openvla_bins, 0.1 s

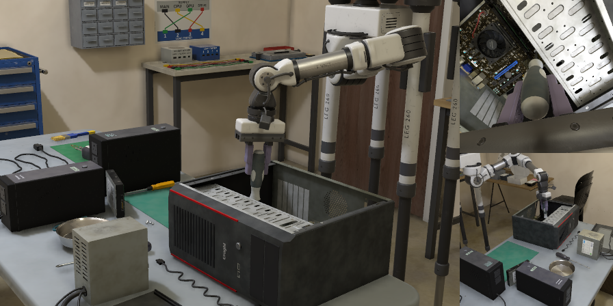R 65 39 1648, -7 97 23, -95 0 -30, 31. Base. Camera 731, 1 -96 -28

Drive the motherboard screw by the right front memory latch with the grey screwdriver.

129 128 128 125 170 138 50 128 128 128
